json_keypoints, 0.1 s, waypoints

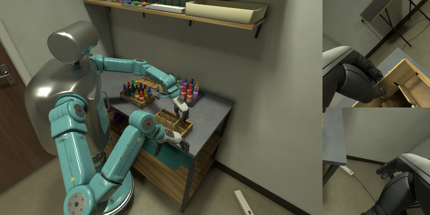R 439 -348 187, 0 0 -100, 100 0 0, 96, tips 15 -12 123, 21 106 124, 4 106 125. L 562 -85 104, 3 -5 -100, -63 78 -6, 0, tips 15 -39 124, 23 -53 125, 6 -52 125. Base. Camera 319 -758 752, 15 77 -62, 98 -18 1
{"right": {"points": [438.8, -348.2, 307.5, 381.1, -348.2, 187.4, 497.1, -348.1, 187.6], "thumb": [15.0, -12.0, 123.1], "index": [21.2, 105.6, 124.3], "middle": [4.0, 106.3, 125.3]}, "left": {"points": [558.8, -78.7, 224.1, 556.0, -76.8, 103.8, 568.6, -92.3, 104.9], "thumb": [14.6, -39.0, 123.8], "index": [22.7, -53.0, 124.7], "middle": [6.3, -52.1, 124.7]}, "base": [0.0, 0.0, 0.000]}

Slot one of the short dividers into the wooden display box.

{"right": {"points": [439.4, -347.9, 306.8, 381.4, -348.0, 186.8, 497.4, -348.0, 186.8]}, "left": {"points": [558.0, -79.0, 190.7, 555.8, -77.1, 70.3, 568.7, -92.8, 71.6], "thumb": [15.0, -49.1, 120.5], "index": [22.0, -48.7, 122.5], "middle": [5.7, -46.5, 121.8]}, "base": [0.0, -0.1, 0.000]}
